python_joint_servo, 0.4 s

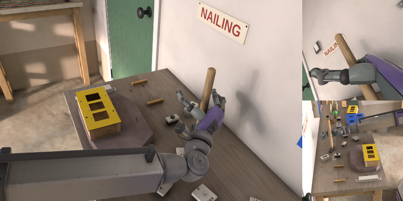R joints 10 77 280 112 -56 -47, 924 53 137, 25 96 -11, 89 -18 42, 87, tips 97 -3 89, 21 98 121, 4 99 123, -13 99 119, -33 89 104. Torso joints 592. Base. Camera 502 -407 601, 37 69 -62, 89 -45 3
arm.servo_j([0.166, 1.342, 0.280, 1.947, -0.977, -0.824])
arm.gripper.move(0.087)
arm.move_thumb(0.097, -0.003, 0.089)
arm.move_index(0.021, 0.098, 0.121)
arm.move_middle(0.004, 0.099, 0.123)
arm.move_ring(-0.013, 0.099, 0.119)
arm.move_little(-0.033, 0.089, 0.104)
torso.move(0.592)
base.move(0.000, 0.000, 0.000)

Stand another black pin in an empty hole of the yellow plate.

arm.servo_j([0.231, 1.382, 0.276, 1.895, -1.022, -0.752])
arm.gripper.move(0.086)
arm.move_thumb(0.097, -0.004, 0.089)
arm.move_index(0.021, 0.097, 0.121)
arm.move_middle(0.004, 0.098, 0.123)
arm.move_little(-0.032, 0.091, 0.104)
